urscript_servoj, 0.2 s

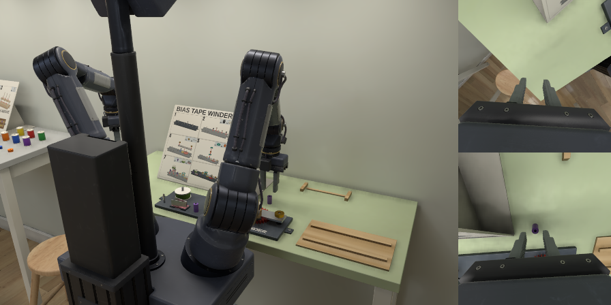R joints -31 33 -24 105 -9 48 17, 440 -137 62, 0 0 -100, 0 -100 0, 32. L joints 73 9 48 99 -26 68 -62, 354 449 151, 0 0 -100, -71 -71 0, 33. Torso joints 493. Base. Camera -662 -608 663, 81 46 -37, 48 -87 -2
servoj([-0.5497, 0.5756, -0.4111, 1.8365, -0.1658, 0.8443, 0.3019]) # right
rq_move(181) # right
servoj([1.2714, 0.1537, 0.8380, 1.7261, -0.4619, 1.1890, -1.0841]) # left
rq_move(179) # left
set_torso([0.493])
set_base([0.000, 0.000, 0.0000])

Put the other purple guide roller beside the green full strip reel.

servoj([-0.5306, 0.6049, -0.4071, 1.8494, -0.1631, 0.8003, 0.2962]) # right
